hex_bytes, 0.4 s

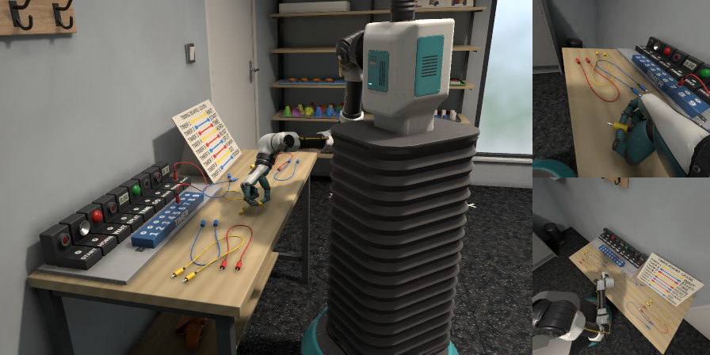R -38 556 1266, 19 91 -36, -86 -2 -52, 1, tips 18 35 106, 20 56 108, 7 44 63, -10 42 56, -21 41 52. Base. Camera 1307, -1 34 94, 100 3 0

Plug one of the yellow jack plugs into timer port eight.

78393F67B79069855BFFF8017E780D7FE8138138008008008018107F87FB80C7F8800800800
